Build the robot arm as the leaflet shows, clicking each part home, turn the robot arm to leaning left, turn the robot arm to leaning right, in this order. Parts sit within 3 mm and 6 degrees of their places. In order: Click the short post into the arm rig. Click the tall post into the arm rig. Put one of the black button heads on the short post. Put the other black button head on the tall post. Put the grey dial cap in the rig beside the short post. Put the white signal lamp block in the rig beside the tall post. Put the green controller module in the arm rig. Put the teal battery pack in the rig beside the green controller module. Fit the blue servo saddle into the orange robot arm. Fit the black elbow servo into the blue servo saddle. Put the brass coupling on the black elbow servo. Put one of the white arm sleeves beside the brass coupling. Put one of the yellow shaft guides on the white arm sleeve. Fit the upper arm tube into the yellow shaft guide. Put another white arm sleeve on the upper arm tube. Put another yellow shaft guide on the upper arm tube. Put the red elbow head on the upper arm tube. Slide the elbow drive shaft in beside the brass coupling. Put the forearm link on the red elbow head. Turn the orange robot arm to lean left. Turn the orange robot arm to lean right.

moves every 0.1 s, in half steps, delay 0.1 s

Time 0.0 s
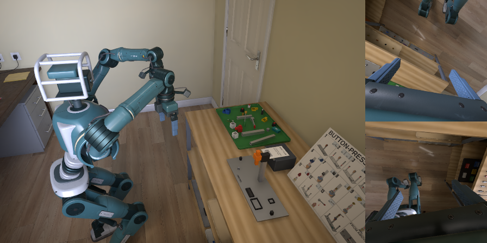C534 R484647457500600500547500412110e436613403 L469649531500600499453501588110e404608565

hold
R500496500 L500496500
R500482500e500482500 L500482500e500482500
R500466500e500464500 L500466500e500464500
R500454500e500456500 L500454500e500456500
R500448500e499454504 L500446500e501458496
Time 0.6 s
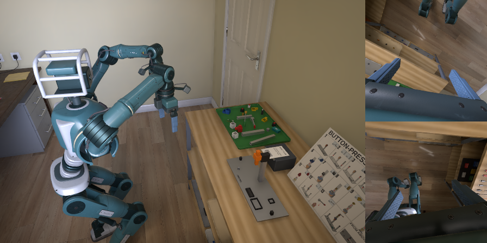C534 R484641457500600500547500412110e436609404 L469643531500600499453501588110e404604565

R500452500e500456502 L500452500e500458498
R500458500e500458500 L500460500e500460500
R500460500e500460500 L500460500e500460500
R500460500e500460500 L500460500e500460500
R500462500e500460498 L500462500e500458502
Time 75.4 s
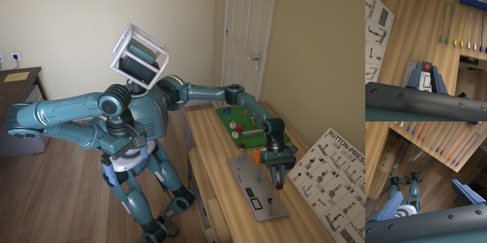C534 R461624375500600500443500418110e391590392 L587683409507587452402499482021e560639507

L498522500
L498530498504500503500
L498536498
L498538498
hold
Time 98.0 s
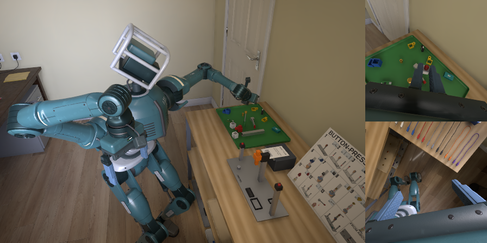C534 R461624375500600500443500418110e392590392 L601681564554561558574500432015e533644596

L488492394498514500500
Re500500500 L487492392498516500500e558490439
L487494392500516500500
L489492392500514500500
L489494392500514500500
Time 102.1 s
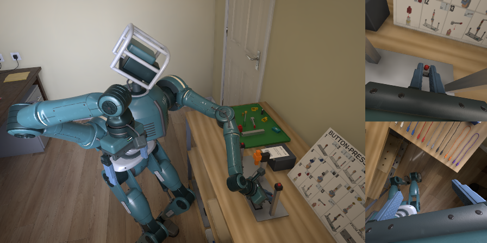C534 R461624375500600500443500418110e391590392 L592721425578561515519500402015e546654484

L500522500502502502500
L502522502
L502526502499500504500
L502532502
hold
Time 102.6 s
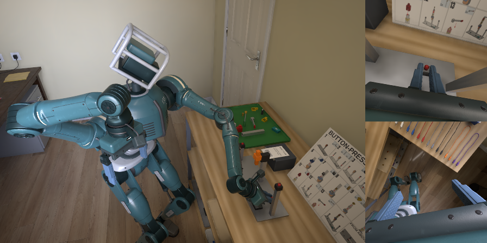C534 R461623375500600500443500418110e391590392 L592723425578561515519500402015e545656483

hold
hold
hold
L502516502
L502504502501500504500
L500500502502500502500
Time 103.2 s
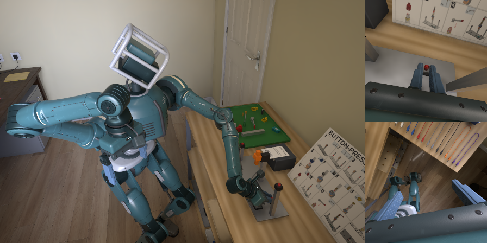C534 R461624375500600500443500418110e391591392 L592723425578561515519500402015e545656483

L500498502
hold
hold
L500498500500500500510
hold
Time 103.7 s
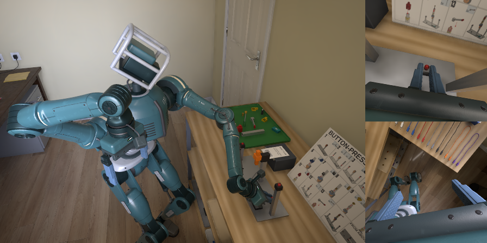C534 R461624374500600500443500418110e392590392 L592723425577562515518500402019e546656484

L500498500
hold
L492494499
L478484496
L465472494
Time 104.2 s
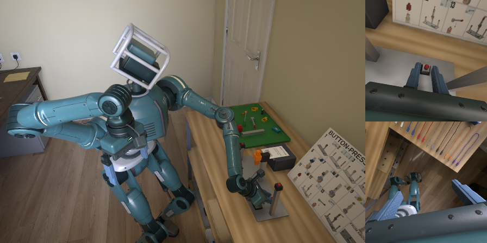C534 R461624375500600500443500418110e391590392 L590721424577562515518500402025e546654484

L453464492
L443466490502508502500
L435478488501522506500
L432496492499532508536
L428512493499534508500
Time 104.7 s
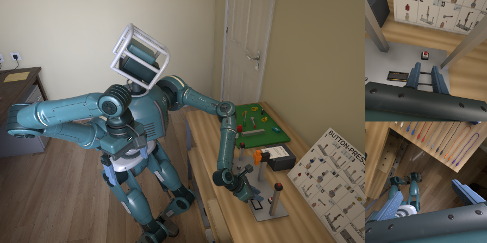C534 R461624375500600500443500418110e391590392 L574715422576564503504500400025e548647486

L427522499501536508500
L430524508503536509500
L440522528503536509500
L453516548503536509500
L468506565503534509500
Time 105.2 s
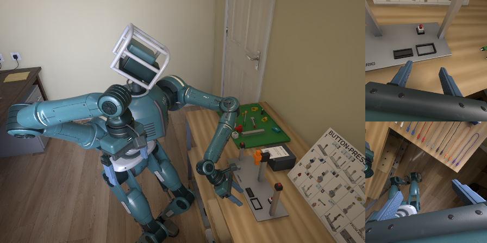C534 R461624374500600500443500418110e391590392 L556720427568570479469501405061e554645494

L481500574504534509500
L490498577504536509500e537468590
L494496578505536507500e529464590
L494494578505536507500
L494494578507536507500e520486617
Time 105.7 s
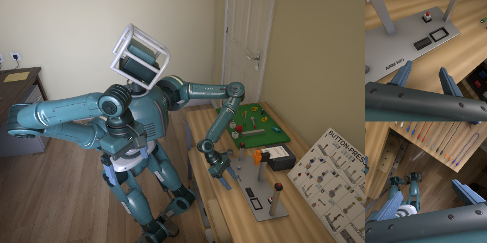C534 R461624375500600500443500418110e391590392 L553719448552576460439500421061e563637519

L494496578507534507500e513508634
L496494577507534507500e498514638
L496494579507536505500e484514645
L494494578508536503500e470514645
L494494578508536503500e455510638
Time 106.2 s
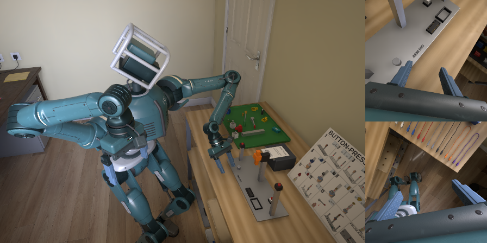C534 R461624375500600500443500418110e391590392 L551717467534581452418500443061e563639550

L496494579509536504500e442512632
L496494558506528503500e448510598
L497498528e472508544
L501500504502504500500
hold
